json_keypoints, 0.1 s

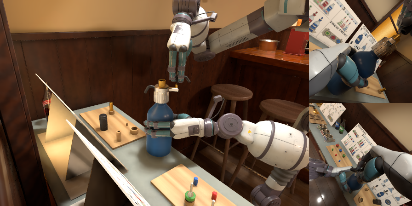R 521 -222 306, 0 0 -100, 67 75 0, 4, tips 22 45 153, 34 69 155, 9 70 155. L 573 -255 126, 46 -87 -17, -88 -47 -1, 84, tips 22 -8 153, 30 -111 155, 7 -112 155. Base. Camera 845 368 498, -35 -85 -40, -93 36 3
{"right": {"points": [520.8, -221.3, 426.3, 513.1, -230.9, 306.3, 529.4, -212.8, 306.3], "thumb": [21.8, 44.7, 153.4], "index": [33.7, 68.8, 154.6], "middle": [8.7, 70.2, 155.0]}, "left": {"points": [517.0, -150.5, 146.7, 527.0, -279.1, 125.3, 618.6, -230.3, 126.4], "thumb": [22.1, -7.6, 153.3], "index": [30.1, -111.4, 154.7], "middle": [6.6, -112.1, 154.6]}, "base": [0.0, 0.0, 0.000]}

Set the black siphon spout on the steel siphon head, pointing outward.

{"right": {"points": [521.7, -221.9, 423.9, 514.8, -229.3, 303.9, 528.1, -214.4, 303.9], "thumb": [20.8, 51.7, 151.4], "index": [32.7, 65.3, 153.1], "middle": [8.6, 64.4, 152.5]}, "left": {"points": [516.6, -150.1, 144.9, 533.3, -275.2, 123.7, 611.6, -233.2, 123.5], "thumb": [25.2, -43.2, 149.9], "index": [28.9, -88.5, 154.7], "middle": [6.2, -100.1, 152.8]}}
